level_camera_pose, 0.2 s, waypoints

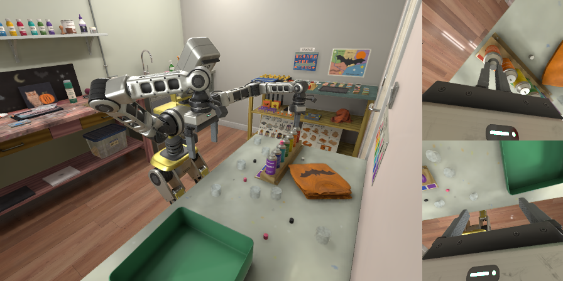R -35 320 599, 0 100 0, -56 0 -83, 110. L 467 485 1132, 3 100 -1, -10 -1 -100, 14. Base. Camera 632, -2 45 89, 100 4 0
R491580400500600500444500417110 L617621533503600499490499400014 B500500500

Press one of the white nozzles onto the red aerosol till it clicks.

R492580400500600500444500417110 L617621533501600500490500400031
